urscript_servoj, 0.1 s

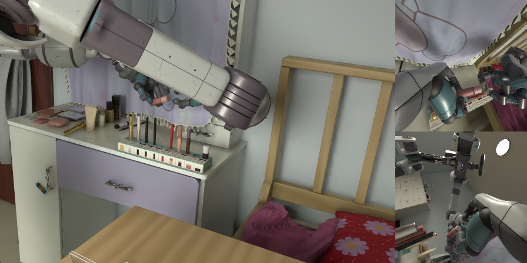R joints 75 44 -69 71 -15 93 37, 659 -140 211, -3 94 -34, -69 22 69, 19, tips 24 30 133, 25 86 135, 9 54 93. L joints 78 37 -70 104 70 -54 78, 654 -81 168, -40 -68 -62, -89 12 44, 5, tips 24 -39 133, 27 -74 135, 9 -56 78. Torso joints 487. Base. Camera -440 -879 551, 82 46 -33, 51 -86 8
servoj([1.3161, 0.7663, -1.1971, 1.2431, -0.2643, 1.6292, 0.6391]) # right
rq_move(213) # right
set_thumb([0.024, 0.030, 0.133]) # right
set_index([0.025, 0.086, 0.135]) # right
set_middle([0.009, 0.054, 0.093]) # right
servoj([1.3571, 0.6449, -1.2266, 1.8236, 1.2286, -0.9454, 1.3568]) # left
rq_move(244) # left
set_thumb([0.024, -0.039, 0.133]) # left
set_index([0.027, -0.074, 0.135]) # left
set_middle([0.009, -0.056, 0.078]) # left
set_torso([0.487])
set_base([0.000, 0.000, 0.0000])

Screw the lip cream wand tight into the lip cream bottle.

servoj([1.3052, 0.7551, -1.1918, 1.2258, -0.2536, 1.6433, 0.6246]) # right
rq_move(255) # left
set_thumb([0.026, -0.052, 0.128]) # left
set_index([0.029, -0.062, 0.128]) # left
set_base([0.000, 0.000, -0.0001])
